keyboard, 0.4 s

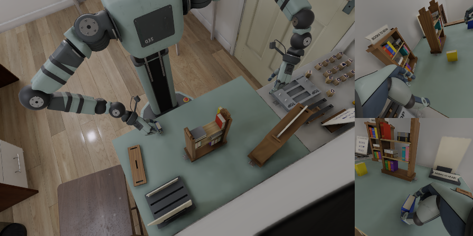R -167 847 394, 59 75 30, 45 0 -89, 23, tips 13 14 104, 13 63 105, 5 37 59, -8 34 53. L 343 748 526, -30 95 4, 13 0 99, 37, tips 13 -5 105, 13 -74 106, 5 -36 62, -8 -34 55. Base. Camera 891, -8 89 46, 100 9 0

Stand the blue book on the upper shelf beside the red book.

R> d6 r18 s1 x15 thumb 0 1 0 index -1 -1 0 middle 0 0 -1 ring 0 0 -3 L> x1
